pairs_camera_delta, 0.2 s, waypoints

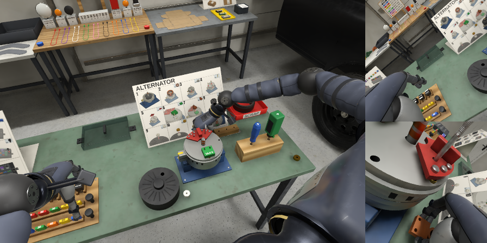R 95 76 992, 4 70 72, -96 22 -16, 29, tips 15 23 124, 24 66 126, 7 66 126, -10 40 60, -21 40 53. L -261 175 520, 5 70 71, 28 68 -68, 96, tips 15 12 123, 24 -106 124, 6 -106 125, -10 -40 66, -22 -39 59. Base. Camera 804, -4 -70 -71

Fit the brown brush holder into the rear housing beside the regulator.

R: position x=+0 y=-12 z=-13 grip=-15 thumb thumb_x=+2 thumb_y=+22 thumb_z=-6 index index_x=-2 index_y=-11 index_z=-3 middle middle_x=-1 middle_y=-12 middle_z=-4 ring ring_x=+0 ring_y=+1 ring_z=-1 little little_x=+0 little_y=+0 little_z=-1 | L: position x=+0 y=+0 z=+0 thumb thumb_x=+0 thumb_y=-1 thumb_z=+0 index index_x=+0 index_y=+0 index_z=+0 middle middle_x=+0 middle_y=-1 middle_z=+0 ring ring_x=+0 ring_y=+0 ring_z=-1 little little_x=+1 little_y=+1 little_z=-1 | base forward=+0 left=+0 turn_left=+0.0
